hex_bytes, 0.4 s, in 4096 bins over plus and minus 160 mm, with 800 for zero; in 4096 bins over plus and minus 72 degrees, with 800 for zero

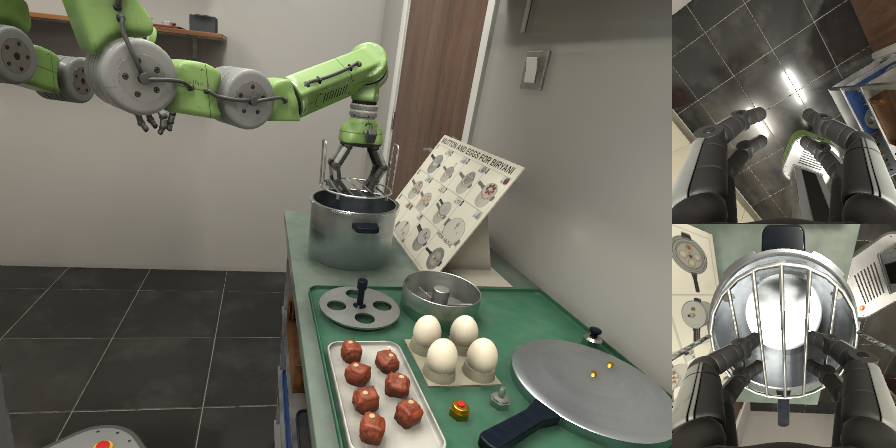R 67 240 966, 0 100 0, -97 0 -23, 48, tips 18 -32 147, 18 32 146, -18 32 146, -18 -32 146. L -518 216 1344, 8 98 19, 91 0 -41, 40, tips 18 28 147, 18 -28 146, -18 -28 146, -18 28 146. Base. Camera 409, 3 33 94, 99 -10 0

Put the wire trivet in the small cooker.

7FB7FE9A18008007F2BBF8008008008008008008008008008008008007FD8037FD800800800AE6800800800800800800800800800800800800800800800
